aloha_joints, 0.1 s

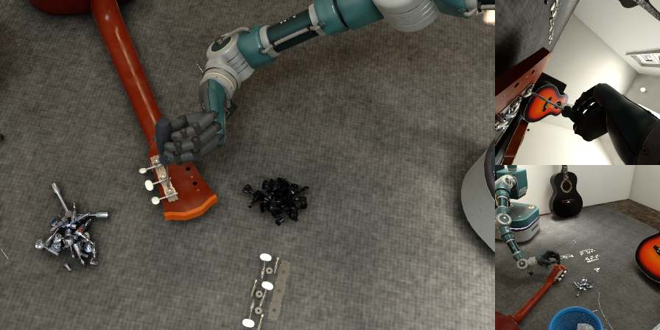R joints 34 55 -65 30 26 77 -32, 590 -496 156, 100 -5 1, 5 98 21, 19, tips 4 28 123, 21 61 125, 4 63 126, -13 64 123, -27 63 109. Torso joints 9. Camera 823 -87 1004, -34 -33 -88, -80 60 8
[0.599, 0.953, -1.130, 0.526, 0.454, 1.340, -0.551, 0.19, 0.004, 0.028, 0.123, 0.021, 0.061, 0.125, 0.004, 0.063, 0.126, -0.013, 0.064, 0.123, -0.027, 0.063, 0.109, 0.009]

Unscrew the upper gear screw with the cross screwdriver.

[0.596, 0.962, -1.131, 0.542, 0.452, 1.328, -0.555, 0.03, 0.009, 0.050, 0.117, 0.020, 0.050, 0.121, 0.004, 0.056, 0.123, -0.013, 0.061, 0.122, -0.027, 0.063, 0.109, 0.009]
